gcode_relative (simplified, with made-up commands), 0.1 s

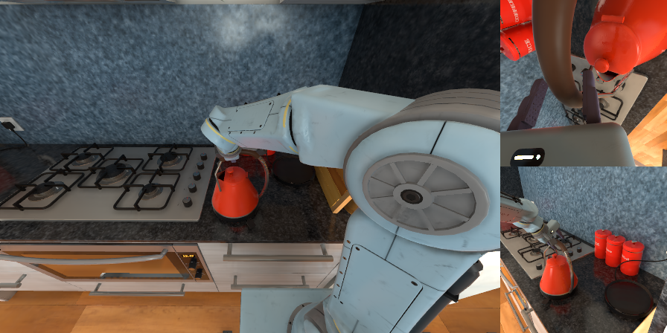R 467 244 1145, 53 0 -85, -84 -17 -52, 50. Camera 24 185 1487, 76 0 -65, 0 -100 0

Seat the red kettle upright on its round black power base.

G91 G1 X0.0 Y0.0 Z0.0 A-0.1 B0.1 C0.0 S10.0
